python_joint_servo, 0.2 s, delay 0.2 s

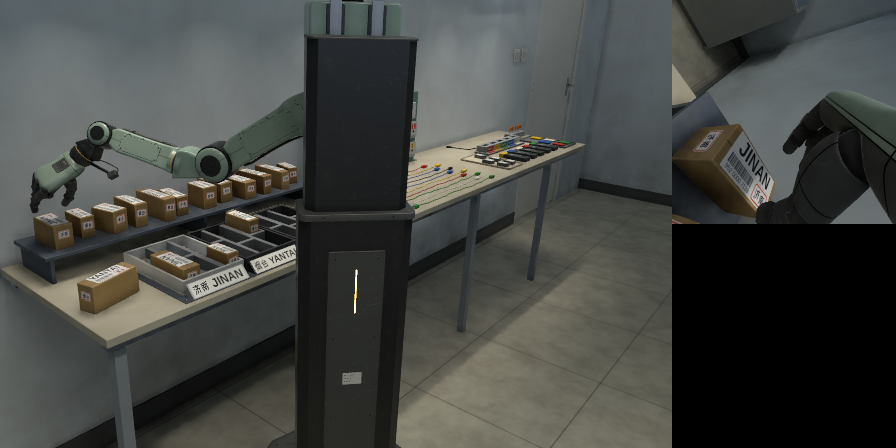R joints -68 50 54 22 -61 -78, 337 796 119, 43 37 -82, -66 75 -1, 43, tips 20 13 149, 19 99 150, 8 52 89, -13 48 80. Torso joints 673. Base. Camera -1389 237 666, 93 -14 -34, -14 -99 3
arm.servo_j([-1.191, 0.880, 0.940, 0.387, -1.058, -1.369])
arm.gripper.move(0.043)
arm.move_thumb(0.020, 0.013, 0.149)
arm.move_index(0.019, 0.099, 0.150)
arm.move_middle(0.008, 0.052, 0.089)
arm.move_ring(-0.013, 0.048, 0.080)
torso.move(0.673)
base.move(0.000, 0.000, 0.000)

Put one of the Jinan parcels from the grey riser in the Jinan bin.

arm.servo_j([-1.189, 0.873, 0.871, 0.412, -0.982, -1.408])
